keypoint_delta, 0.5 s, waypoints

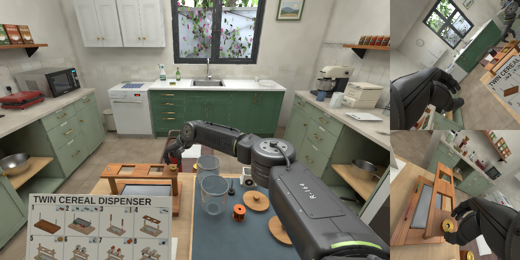R -89 468 596, 2 100 -1, -85 2 52, 35, tips 13 16 104, 19 63 105, 5 64 105, -8 33 55, -18 33 50. L -533 216 213, -7 93 37, -7 36 -93, 16, tips 13 -25 105, 20 -53 105, 5 -54 106, -8 -34 55, -18 -33 50. Base. Head -28 27. Camera 671, 0 46 89, 100 0 0

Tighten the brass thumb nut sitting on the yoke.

R500511499508501519485499484t500497500i500502500m500502500r500500500l500500501 L499500500499503496500499504t500500500i500500500m500500500r500500500l500500500 B500500500
